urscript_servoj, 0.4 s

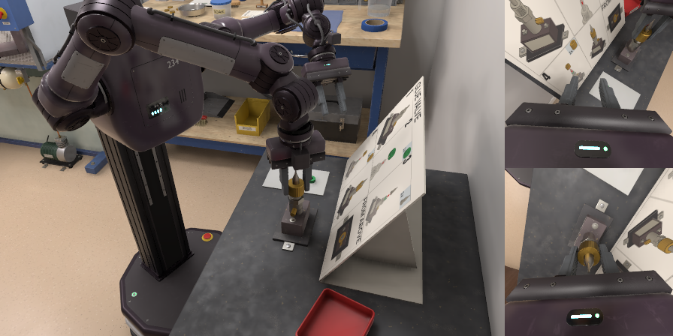R joints 136 -7 -138 81 -42 52 -143, 527 20 116, 0 0 -100, 58 81 0, 36. L joints -1 88 26 131 -65 9 -79, 469 251 181, 57 -42 -71, -59 -81 0, 36. Torso joints 623. Base. Camera 937 -513 670, -57 56 -60, 74 67 -7
servoj([2.3741, -0.1139, -2.4023, 1.4219, -0.7296, 0.9078, -2.5003]) # right
rq_move(173) # right
servoj([-0.0211, 1.5296, 0.4551, 2.2844, -1.1377, 0.1533, -1.3832]) # left
rq_move(172) # left
set_torso([0.623])
set_base([0.000, 0.000, 0.0000])

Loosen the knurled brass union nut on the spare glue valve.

servoj([2.3774, -0.1119, -2.4017, 1.4275, -0.7291, 0.9080, -2.5028]) # right
rq_move(138) # right
servoj([-0.0209, 1.5290, 0.4556, 2.2854, -1.1385, 0.1531, -1.3826]) # left
